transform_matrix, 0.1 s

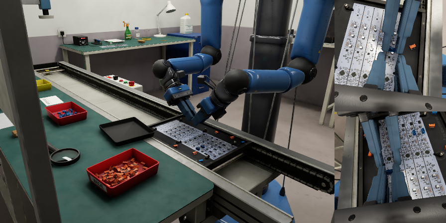R 388 -72 835, 13 75 -64, 98 -17 0, 11. L 394 -37 831, -12 -63 -76, -98 18 0, 20. Base. Camera 1154 443 1215, -72 -59 -37, -64 77 0
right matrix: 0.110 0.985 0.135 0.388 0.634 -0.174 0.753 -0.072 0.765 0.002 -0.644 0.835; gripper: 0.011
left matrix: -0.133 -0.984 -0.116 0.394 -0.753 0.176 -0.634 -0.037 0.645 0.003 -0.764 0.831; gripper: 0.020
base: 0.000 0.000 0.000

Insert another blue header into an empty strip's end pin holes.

right matrix: 0.109 0.985 0.135 0.388 0.636 -0.174 0.752 -0.072 0.764 0.004 -0.645 0.835; gripper: 0.000
left matrix: -0.134 -0.984 -0.116 0.393 -0.753 0.177 -0.634 -0.041 0.645 0.002 -0.764 0.829
